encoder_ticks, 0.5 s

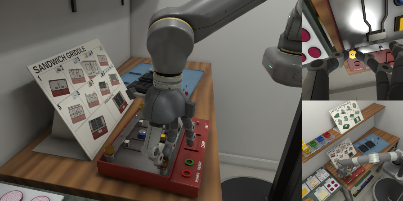R joints -76 59 -41 76 22 71 119, 470 527 949, 0 1 -100, -34 -94 -1, 14, tips 0 -21 175, 30 95 176, 0 17 176, -30 94 177. Torso joints 830. Base. Camera 402 980 1301, 20 -89 -42, -97 -23 3
1184,2715,1577,2907,2293,2854,3396,14,0,-21,175,30,95,176,0,17,176,-30,94,177,830,0,0,2048

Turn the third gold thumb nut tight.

1185,2718,1582,2906,2293,2854,3393,32,0,-29,176,30,116,163,0,28,178,-30,116,164,830,0,0,2048
